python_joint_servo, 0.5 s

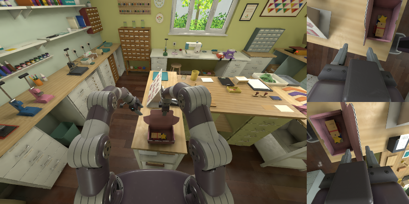R joints -13 34 12 86 -4 38 -72, 546 -83 240, 19 0 -98, 98 -3 19, 45. L joints 1 33 28 68 35 49 -117, 565 100 231, 13 -43 -89, -99 3 -15, 60. Torso joints 852. Base. Camera 26 1 851, 72 0 -70, 0 -100 0
right.servo_j([-0.235, 0.592, 0.202, 1.494, -0.073, 0.664, -1.257])
right.gripper.move(0.045)
left.servo_j([0.014, 0.571, 0.493, 1.184, 0.607, 0.856, -2.046])
left.gripper.move(0.060)
torso.move(0.852)
base.move(0.000, 0.000, 0.000)

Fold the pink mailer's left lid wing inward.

right.servo_j([-0.232, 0.590, 0.203, 1.496, -0.071, 0.664, -1.261])
right.gripper.move(0.005)
left.servo_j([0.011, 0.568, 0.494, 1.186, 0.608, 0.853, -2.045])
